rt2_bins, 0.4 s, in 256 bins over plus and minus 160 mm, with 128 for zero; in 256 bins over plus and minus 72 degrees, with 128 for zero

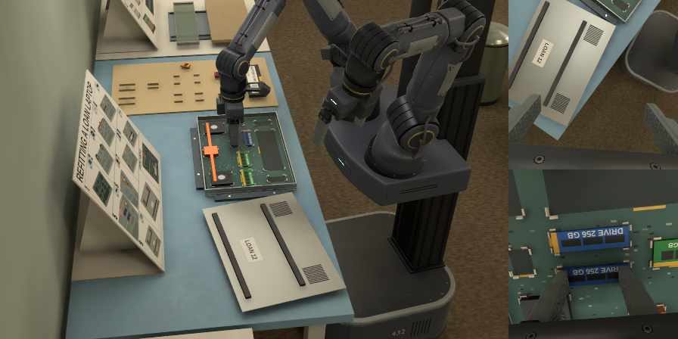R 461 -61 810, 0 0 -100, 16 99 0, 53. L 359 412 1113, 11 -26 -96, -92 -39 0, 110. Base. Camera 866 1501 1907, -23 -76 -60, -96 28 1

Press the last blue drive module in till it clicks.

0 127 128 119 128 128 128 133 128 128 128 128 128 128 0 128 128 128
